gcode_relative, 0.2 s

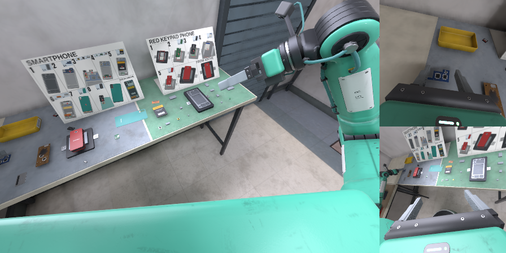R 454 -152 1164, 35 65 -67, 67 -67 -31, 110. L 419 767 889, 69 31 -65, 41 -91 0, 64. Base. Camera 128 -4 1388, 61 -5 -79, -7 -100 0

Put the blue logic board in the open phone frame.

T2 G91 G1 X1.8 Y0.6 Z-11.5 A-0.1 B-0.5 C0.0 S63.5
